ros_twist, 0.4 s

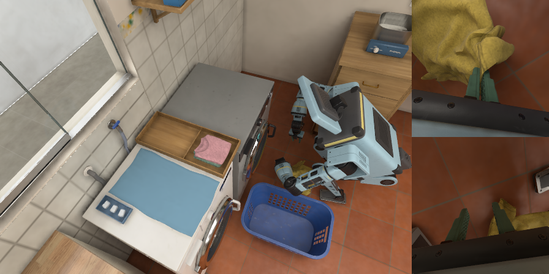R 350 -231 215, -19 0 -98, -95 26 18, 44. L 387 61 144, -34 -11 -93, 86 37 -36, 5. Base. Camera 584 1070 2023, 24 -53 -82, -95 -28 -10

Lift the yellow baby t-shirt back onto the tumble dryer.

right_twist: {linear: {x: 0.000, y: 0.000, z: 0.000}, angular: {x: 0.00, y: 0.00, z: 0.00}}
right_gripper: {position: 0.044}
left_twist: {linear: {x: 0.062, y: 0.055, z: 0.014}, angular: {x: 0.02, y: -0.22, z: 0.28}}
left_gripper: {position: 0.007}
cmd_vel: {linear: {x: 0.000, y: 0.000}, angular: {z: 0.000}}
